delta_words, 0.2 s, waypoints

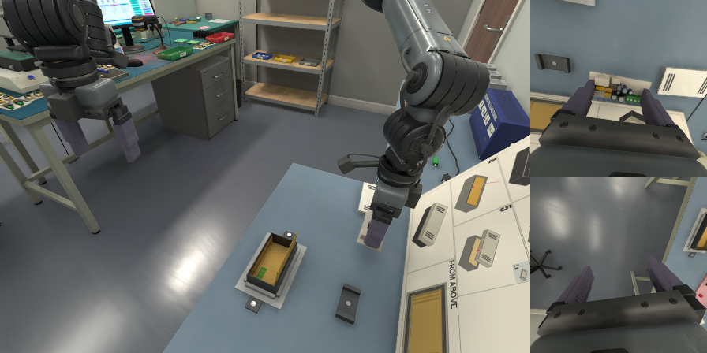R -285 263 405, 0 100 0, 98 0 -18, 94. L 230 414 362, 0 100 -1, 47 1 88, 80. Base. Camera 493, 0 62 78, 100 -1 0

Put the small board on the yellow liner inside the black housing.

R right 0 L left 70 up 30 near 10 cw 44 close 5 B500500500
